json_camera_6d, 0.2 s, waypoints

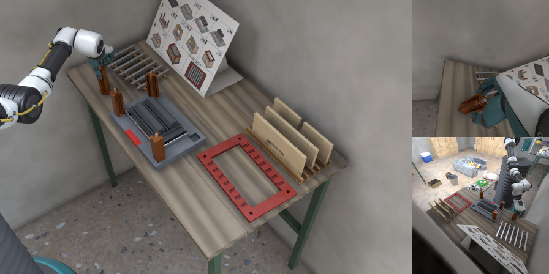R -375 -236 1479, 0 65 76, -4 -76 65, 42, tips 15 18 124, 24 76 126, 6 76 125, -10 40 66, -21 39 59. Base. Camera 1071, 0 -65 -76
{"arm": {"position": [-0.375, -0.236, 1.479], "rotation": [-0.999, 0.027, -0.029, -0.040, -0.755, 0.654], "gripper": 0.042, "thumb": [0.015, 0.018, 0.124], "index": [0.024, 0.076, 0.126], "middle": [0.006, 0.076, 0.125], "ring": [-0.010, 0.040, 0.066], "little": [-0.021, 0.039, 0.059]}, "base": [0.000, 0.000, 0.000]}

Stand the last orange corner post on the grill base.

{"arm": {"position": [-0.375, -0.236, 1.479], "rotation": [-0.999, 0.028, -0.029, -0.040, -0.756, 0.654], "gripper": 0.041, "thumb": [0.015, 0.021, 0.124], "index": [0.024, 0.073, 0.126], "middle": [0.006, 0.073, 0.125], "ring": [-0.010, 0.040, 0.066], "little": [-0.021, 0.039, 0.059]}, "base": [0.000, 0.000, 0.000]}
